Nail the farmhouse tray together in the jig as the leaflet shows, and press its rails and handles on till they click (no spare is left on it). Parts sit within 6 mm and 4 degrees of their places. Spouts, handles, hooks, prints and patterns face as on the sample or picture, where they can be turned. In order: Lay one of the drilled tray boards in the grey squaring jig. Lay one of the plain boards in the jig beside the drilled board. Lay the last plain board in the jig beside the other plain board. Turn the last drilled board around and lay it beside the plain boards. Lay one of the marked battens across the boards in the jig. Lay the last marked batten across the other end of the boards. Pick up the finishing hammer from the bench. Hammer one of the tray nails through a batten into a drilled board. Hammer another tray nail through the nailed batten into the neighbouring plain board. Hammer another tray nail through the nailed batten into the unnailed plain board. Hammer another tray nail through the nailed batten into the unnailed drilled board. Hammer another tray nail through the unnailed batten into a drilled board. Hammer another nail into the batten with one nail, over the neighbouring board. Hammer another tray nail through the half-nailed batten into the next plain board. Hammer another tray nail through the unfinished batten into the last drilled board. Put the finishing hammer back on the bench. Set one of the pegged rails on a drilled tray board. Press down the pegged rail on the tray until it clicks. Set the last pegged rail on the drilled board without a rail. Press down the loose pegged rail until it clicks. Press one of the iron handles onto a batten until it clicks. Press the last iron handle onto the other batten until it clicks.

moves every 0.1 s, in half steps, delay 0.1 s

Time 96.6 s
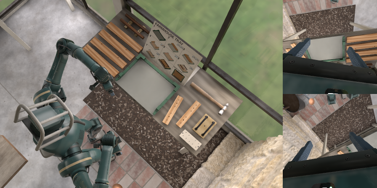C574 R440861273500600500456500590110e430795200 L428859361501600500456501590110e371817408

hold
E490500
E468499
E444498
E434497
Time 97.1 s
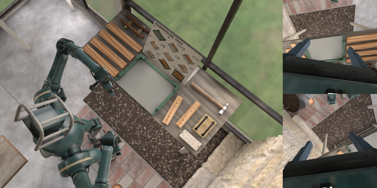C574 R440861273500600500456500590110e430795200 L428859361501600500456501590110e371817408

E446498
hold
hold
hold
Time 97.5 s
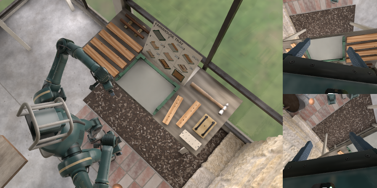C574 R440861273500600500456500590110e430795200 L428859361501600500456501590110e371817408

hold
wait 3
R500506500 L500506500
R500520500e500518500 L500520500e500518500
R500536500e500536500 L500536500e500536500
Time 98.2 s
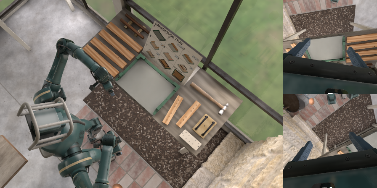C574 R440862273500600500456500590110e430795200 L428860361501600500456501590110e371817408

R500544500e500544500 L500542500e500544500
R500540500e500542500 L500540500e500542500
R500532500e498538499 L500532500e500536500
R500516500e498522499 L500516500
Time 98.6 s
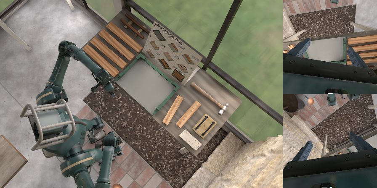C574 R440870273500600500456500590110e430803200 L428867361501600500456501590110e371826408

hold
hold
L500502500
hold
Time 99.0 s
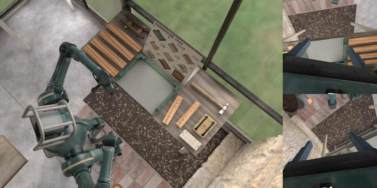C574 R440872273500600500456500590110e430806200 L427870361501600500456501590110e371828408

hold
B505500505
B516499514
B530498525
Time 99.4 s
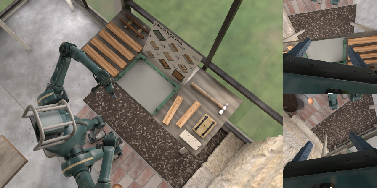C574 R440873274500600500456500590110e431806200 L428871361501600500456501590110e371828408

B542498536
B551499544
B558499550
B562499553
